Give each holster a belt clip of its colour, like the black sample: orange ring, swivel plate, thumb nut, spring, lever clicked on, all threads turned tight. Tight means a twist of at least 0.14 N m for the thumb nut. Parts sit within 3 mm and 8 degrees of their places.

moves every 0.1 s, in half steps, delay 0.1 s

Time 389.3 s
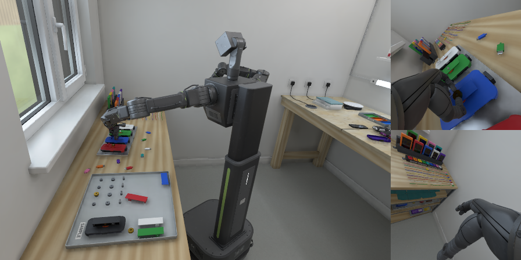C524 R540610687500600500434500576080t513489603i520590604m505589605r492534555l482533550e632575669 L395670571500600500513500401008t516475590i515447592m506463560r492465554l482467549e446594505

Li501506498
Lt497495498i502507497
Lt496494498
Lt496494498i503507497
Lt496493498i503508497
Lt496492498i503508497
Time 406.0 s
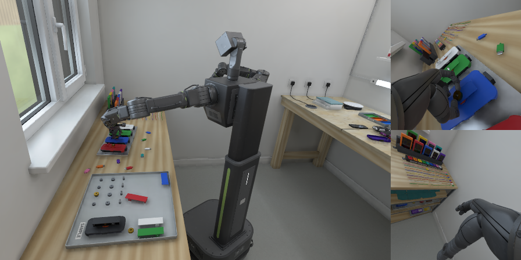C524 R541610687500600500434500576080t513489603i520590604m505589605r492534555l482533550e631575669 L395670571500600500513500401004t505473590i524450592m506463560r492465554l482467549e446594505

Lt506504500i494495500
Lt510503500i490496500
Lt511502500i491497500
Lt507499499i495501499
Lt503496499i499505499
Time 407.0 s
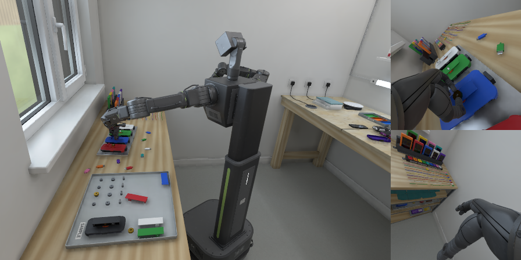C524 R541610687500600500434500576080t513489603i520590604m505589605r492534555l482533550e632575669 L395670571500600500513500401007t515475590i515447592m506463560r492465554l482467549e446594505

Lt496494498i503507497
Lt495493498i504507497
Lt496493498i504508497
Lt496492498i502509497
Li501509497
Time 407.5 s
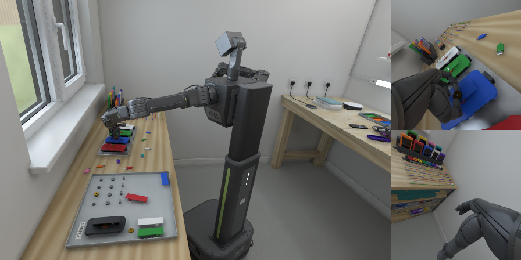C524 R541610687500600500434500576080t513489603i520590604m505589605r492534555l482533550e631575669 L395670571500600500513500401006t509474590i521448592m506463560r492465554l482467549e446594505

Lt497498500i502503500
Lt496500499i502500499
Lt496502500i502497500
Lt499503500i501496500
Lt504504500i496495500
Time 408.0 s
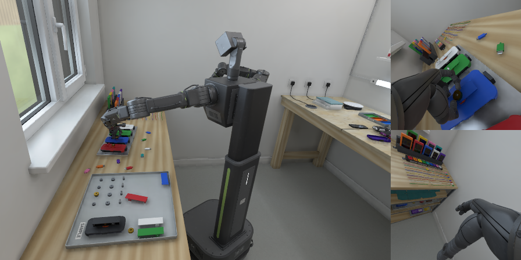C524 R540610687500600500434500576080t513489603i520590604m505589605r492534555l482533550e631575669 L395670571500600500513500401005t503474590i526448592m506463560r492465554l482467549e446594505

Lt509504500i491495500
Lt511503500i490497500
Lt508500500i493500500
Lt504497499i497504499
Lt501494499i500507498
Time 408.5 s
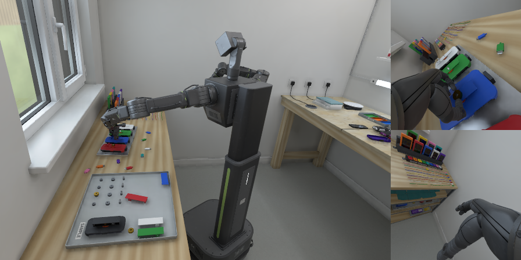C524 R540610687500600500434500576080t513489603i520590604m505589605r492534555l482533550e632575669 L395670571500600500513500401011t515477590i515444592m506463560r492465554l482467549e446594505

Lt500493499i501508498
Lt499495499
Lt498495499
Li502507497
Lt497494498i503507497
Lt496494498i504507497
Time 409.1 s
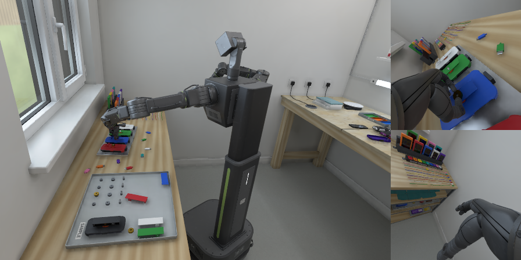C524 R541610687500600500434500576080t513489603i520590604m505589605r492534555l482533550e632575669 L395670571500600500513500401007t514475590i515447592m506463560r492465554l482467549e446594505

Lt496493498i504508497
Lt497492498
Lt498492498i501509497
Lt499492498
Lt497499500i502501499
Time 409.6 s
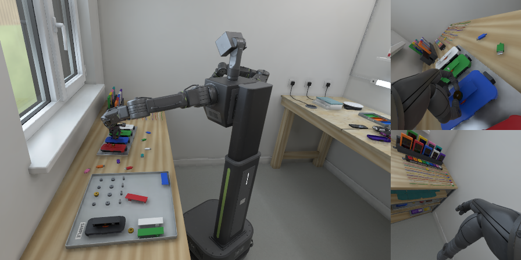C524 R541610687500600500434500576080t513489603i520590604m505589605r492534555l482533550e631575669 L395670571500600500513500401005t507473590i522448593m506463560r492465554l482467549e446594505

Lt496502500i503498499
Lt497503500
Lt502504500i499496500
Lt507504500i493495500
Lt511503500i489496500
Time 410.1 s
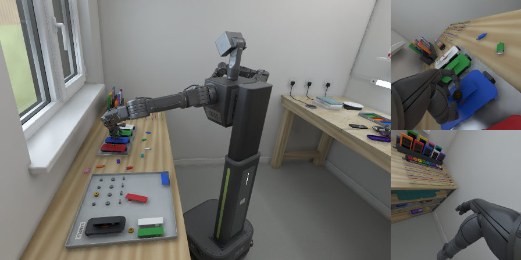C524 R540610687500600500434500576080t513489603i520590604m505589605r492534555l482533550e631575669 L395670571500600500513500401008t504475590i525447592m506463560r492465554l482467549e446594505

Lt510501500
Lt506499499i496502499
Lt502496499i499506499
Lt500493499i501509499
Lt499494499i501507499
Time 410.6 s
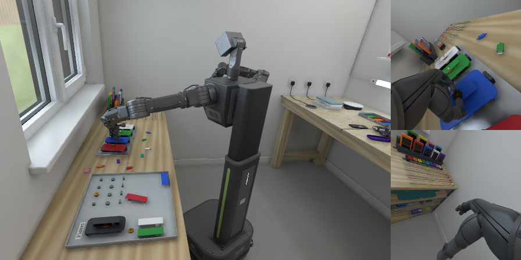C524 R540610687500600500434500576080t513489603i520590604m505589605r492534555l482533550e632575669 L395670571500600500513500401009t516476590i515446591m506463560r492465554l482467549e446594505

Lt498494498
Lt498494498i502507497
Lt497494498
Lt496493498i503507497
Lt496493498i503508497
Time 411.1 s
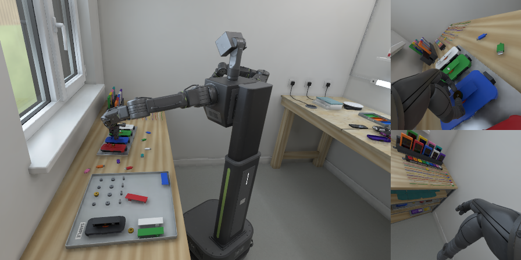C524 R541610687500600500434500576080t513489603i520590604m505589605r492534555l482533550e631575669 L395670571500600500513500401008t514475590i516447592m506463560r492465554l482467549e446594505

Lt496492498i503508497
Li502508497
Lt499492498i501508497
Lt497498500i502502499
Lt496501500i503499500
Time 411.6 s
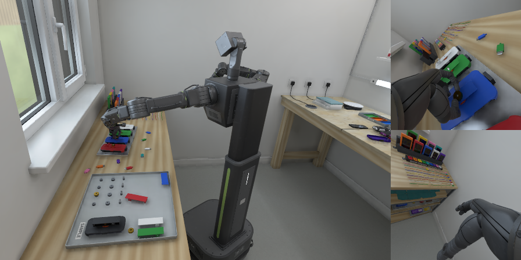C524 R541610687500600500434500576080t513489603i520590604m505589605r492534555l482533550e631575669 L395670571500600500513500401004t507473590i523449592m506463560r492465554l482467549e446594505

Lt496503500i503497500
Lt499503500i500496500
Lt505504500i495495500
Lt510503500i490496500
Lt511503500i490497500
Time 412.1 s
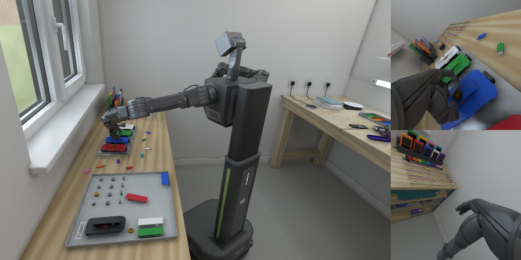C524 R540610687500600500434500576080t513489603i520590604m505589605r492534555l482533550e632575669 L395670571500600500513500401009t505475590i524445592m506463560r492465554l482467549e446594505

Lt508500500i494501500
Lt503497499i498505499
Lt501494498i501508498
Lt500493498i501508498
Lt499494499
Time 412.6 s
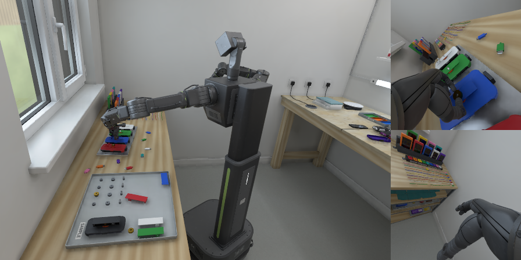C524 R540610687500600500435500576080t513489603i520590604m505589605r492534555l482533550e632575669 L395670571500600500513500401009t515476590i515447592m506463560r492465554l482467549e446594505

Lt498494499i501506498
Lt497494498i502507497
Lt496494498i503507497
Lt496493498i504508497
Lt497492498i504508497
